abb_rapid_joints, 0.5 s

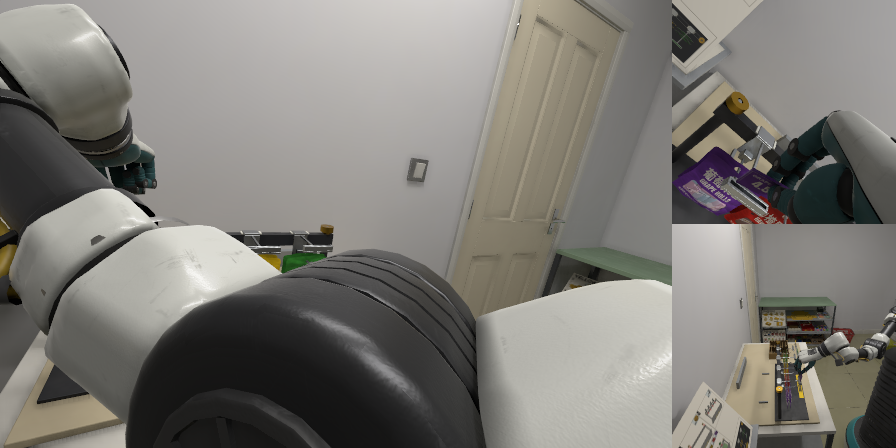R joints 66 -13 46 -41 -71 30, 738 -182 1097, 16 -25 -95, 89 -38 25, 0, tips 15 41 124, 23 53 126, 6 54 125, -11 43 56, -22 42 51. Torso joints 370. Base. Camera 280 -29 1230, 56 -80 -24, -79 -60 14
MoveAbsJ [65.7,-13.3,46.1,-40.8,-71.0,29.9], vmax, fine, tool0;
g_MoveTo 0.0;
Set_thumb [14.8,40.6,123.9];
Set_index [22.8,52.9,125.7];
Set_middle [6.1,54.0,125.1];
Set_ring [-10.5,43.0,55.7];
Set_little [-22.0,42.0,51.1];
Set_torso [370.0];
Set_base [0.0,0.0,0.0];

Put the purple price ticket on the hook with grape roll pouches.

MoveAbsJ [63.6,-13.5,48.6,-41.9,-70.0,31.3], vmax, fine, tool0;
Set_thumb [17.9,57.4,117.0];
Set_index [20.7,42.4,121.5];
Set_middle [5.5,47.4,121.2];
Set_ring [-10.7,43.2,55.3];
Set_little [-21.3,41.1,52.0];
Set_base [0.1,0.1,0.0];
